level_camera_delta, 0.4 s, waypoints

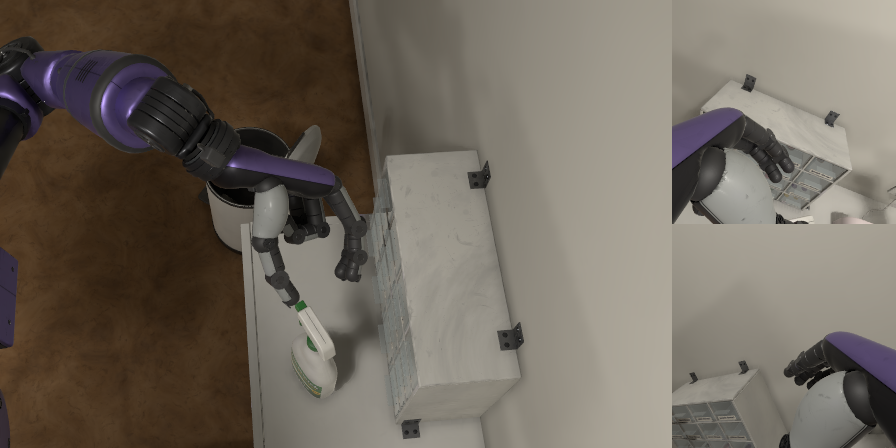R 119 1205 86, 6 49 87, 98 -20 5, 168, tips 26 -18 216, 37 182 218, 7 183 219, -22 184 213, -49 181 180. L 44 1189 451, 28 60 -75, -84 -22 -49, 77, tips 26 -25 218, 41 -129 220, 11 -128 219, -17 -70 116, -37 -68 104. Camera 2329, 5 91 41, 100 -6 0

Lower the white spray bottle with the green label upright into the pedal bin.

R500500501500500500500 L500504480512505502482t500485499i500508499m500506499r500499496l501499497
